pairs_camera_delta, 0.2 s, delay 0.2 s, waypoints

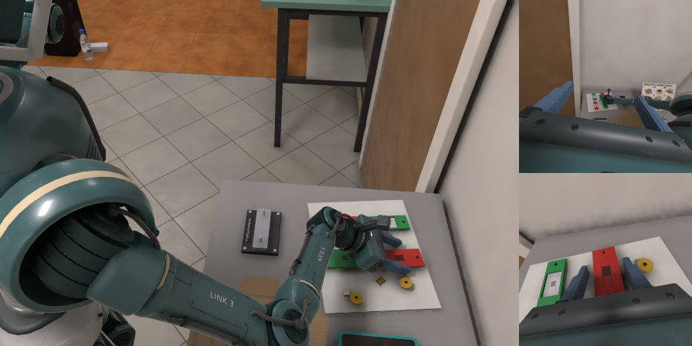R 307 182 1014, 83 36 41, 5 70 -71, 62. L -259 -366 754, 94 34 -1, -26 71 -65, 110. Base. Camera 864, 0 -71 -70

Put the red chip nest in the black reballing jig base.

R: grip=-27 | L: position x=+0 y=+0 z=+0 | base forward=+0 left=+0 turn_left=+0.0
